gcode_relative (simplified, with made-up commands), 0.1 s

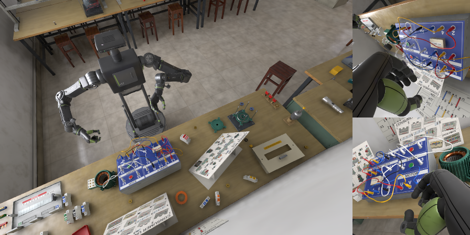R 399 -327 970, 11 89 -44, 99 -11 3, 12, tips 17 28 106, 17 66 108, 6 43 74, -10 40 66, -22 40 60. L 478 136 1107, 99 -3 -15, 11 81 57, 25, tips 15 -27 124, 21 -67 126, 4 -67 125, -13 -67 122, -28 -69 109. Base. Camera 1087 5 2018, -48 18 -86, 42 90 -4

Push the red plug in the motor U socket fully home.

M2
